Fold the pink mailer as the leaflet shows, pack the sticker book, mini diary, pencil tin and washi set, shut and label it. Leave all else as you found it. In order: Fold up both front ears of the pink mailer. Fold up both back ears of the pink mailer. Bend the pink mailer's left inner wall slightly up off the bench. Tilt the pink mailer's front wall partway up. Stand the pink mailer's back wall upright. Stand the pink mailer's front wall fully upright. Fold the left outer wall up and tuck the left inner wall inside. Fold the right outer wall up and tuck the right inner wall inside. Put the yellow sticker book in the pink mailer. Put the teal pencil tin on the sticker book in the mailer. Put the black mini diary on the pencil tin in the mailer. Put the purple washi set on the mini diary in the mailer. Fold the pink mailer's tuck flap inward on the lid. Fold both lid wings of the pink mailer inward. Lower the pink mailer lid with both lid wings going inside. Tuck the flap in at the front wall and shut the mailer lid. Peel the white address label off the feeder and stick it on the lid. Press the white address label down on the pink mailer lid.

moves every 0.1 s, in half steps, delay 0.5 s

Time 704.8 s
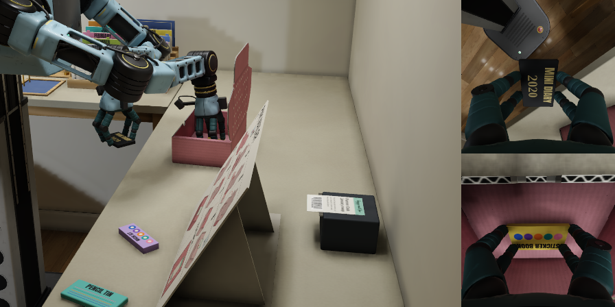C522 R492654654515599497520500598090t519447631i519553632m481543633r481457633e445591590 L427651650500600500576500564050t519534631i519467631m481467631r481534631e443608724

Rt500496500i500504500m500505500r500495500
Rt500490500i500509500m500515500r500485500
Rt500492500i500507500m500516499r500482499
Rm500515498r500480497
Rm500508498r500489497
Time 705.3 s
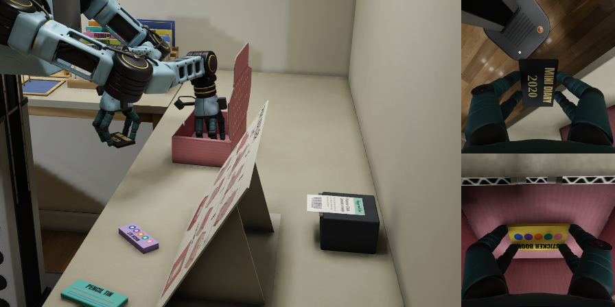C522 R492654654515599497520500598092t519447631i519555632m481544633r481457633e445591590 L428651650500600500576500565050t519534631i519467631m481467631r481534631e443608724

R496482500499500502500r500496499
R493454501501500507500r500501500
R487414499502500516500
R481378494505500524500r500501500
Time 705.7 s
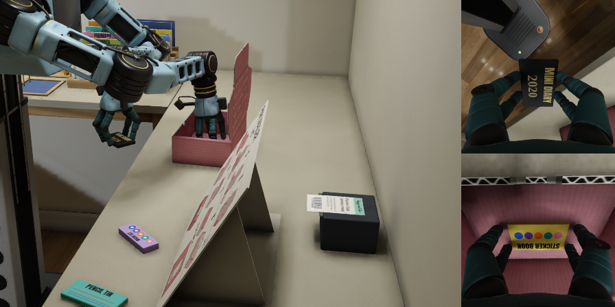C522 R492655654515599497520500598109t519437631i519563632m481558633r481441633e445591590 L428651650500600500576500565050t519534631i519467631m481467631r481534631e443608724

R476380461505502524500
R471412411504504517500
R470452365502506510500
R470480334500508504500
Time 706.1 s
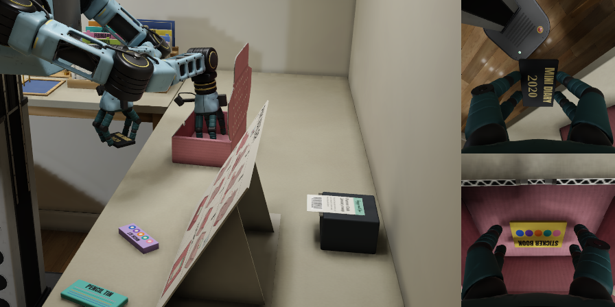C522 R492649654512599498520500598109t519437631i519563632m481562631r481437631e446589590 L428651650500600500576500565050t519534631i519467631m481467631r481534631e443608724

R470496323501508503500
R469502321499510502500
R469504321499510502500
R469504321497510501500
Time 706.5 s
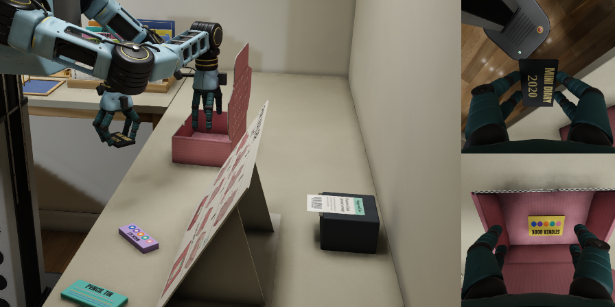C522 R488634647502600500521500598109t519437631i519563632m481562631r481438631e447585584 L428651650500600500576500565050t519534631i519467631m481467631r481534631e443608724

R469504322497508501500
R467506322498508504500
R460508323499508508500
R454510325499510513500
